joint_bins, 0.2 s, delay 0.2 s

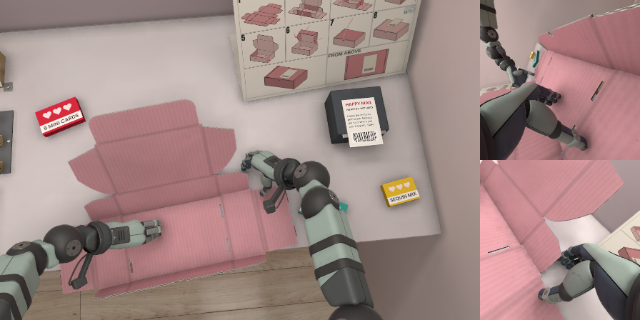R joints 93 20 44 42 11 -40 -53, 666 -177 819, -21 25 -95, 87 48 -6, 60, tips 13 3 104, 18 75 105, 3 76 105, -10 76 102. L joints 113 2 -2 81 -41 -16 -76, 553 95 812, 19 -1 -98, -5 100 -2, 81, tips 14 10 104, 16 -84 106, 2 -83 105, -10 -86 102. Torso joints 686. Base. Camera 453 -122 1785, 26 -2 -97, -6 -100 1

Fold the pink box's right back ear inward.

146 154 131 183 131 165 124 191 128 128 128 128 128 128 128 128 128 128 128 128 128 128 128 129 128 128 128 244 128 128 128 128 128 128 128 128 128 128 128 128 128 128 128 128
